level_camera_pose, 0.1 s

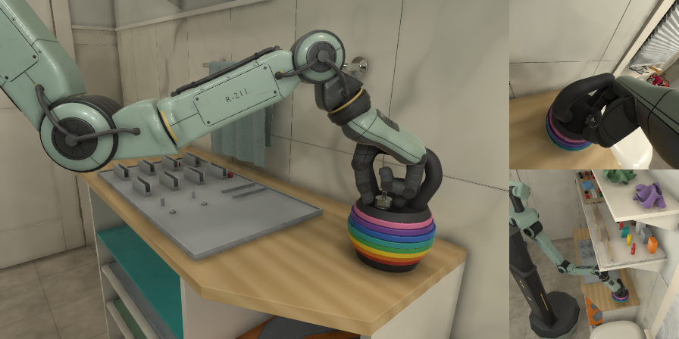R 222 210 549, 5 98 19, 97 0 -25, 17, tips 19 31 149, 20 81 150, 8 52 89, -13 48 80. Base. Camera 345, 0 29 96, 100 -1 0
R556553387505598519597500475017t500500500i500500500m500500500r500500500 B500500500

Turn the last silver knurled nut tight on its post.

R556553387505598519597500474014t500503500i500497500
